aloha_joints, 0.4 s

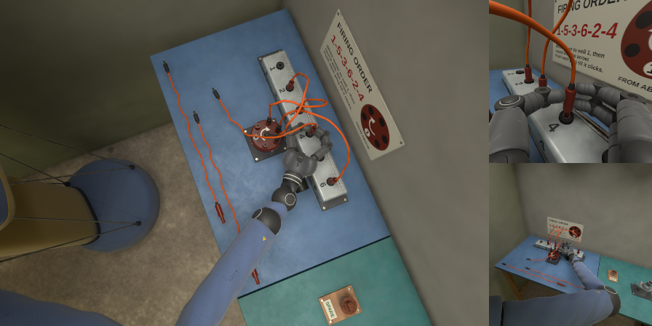R joints 47 51 -77 76 16 15 153, 1000 -314 108, 80 59 -11, 60 -80 6, 11, tips 0 -18 158, 15 16 158, -15 15 160. Torso joints 901. Base. Camera 651 -466 1121, 9 15 -98, 88 -48 0
[0.813, 0.883, -1.349, 1.333, 0.274, 0.267, 2.676, 0.07, 0.000, -0.018, 0.158, 0.015, 0.016, 0.158, -0.015, 0.015, 0.160, 0.901, 0.000, 0.000, 0.000]

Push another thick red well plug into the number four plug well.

[0.804, 0.873, -1.346, 1.317, 0.279, 0.276, 2.671, 0.00, 0.000, 0.001, 0.146, 0.015, 0.001, 0.149, -0.015, -0.002, 0.150, 0.901, 0.000, 0.000, 0.000]
